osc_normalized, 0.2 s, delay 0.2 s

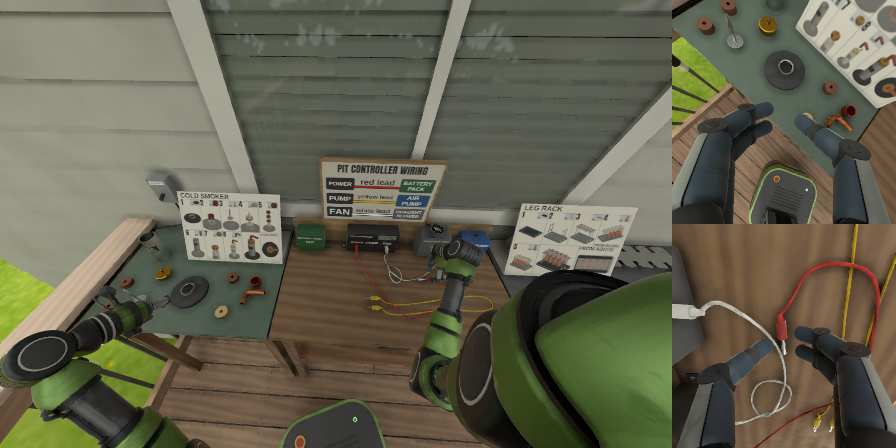R 449 -528 55, 0 0 -100, -98 20 0, 23, tips 0 -21 145, 12 20 146, -12 20 146. L 498 368 231, 57 8 -82, 30 -95 12, 23, tips 0 20 145, 12 -20 147, -12 -20 147. Base. Head -17 46. Camera 110 -25 824, 66 -21 -72, -30 -95 0

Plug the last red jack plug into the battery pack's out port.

[0.000, -0.010, -0.104, 0.000, 0.001, 0.007, 0.68, 0.000, 0.010, -0.003, 0.000, -0.007, -0.003, 0.000, -0.007, -0.003, 0.000, 0.000, 0.000, 0.000, 0.000, 0.000, 0.63, 0.000, 0.000, 0.000, 0.000, 0.000, 0.000, 0.000, 0.000, 0.000, 0.000, 0.000, 0.000, 0.000, 0.000]
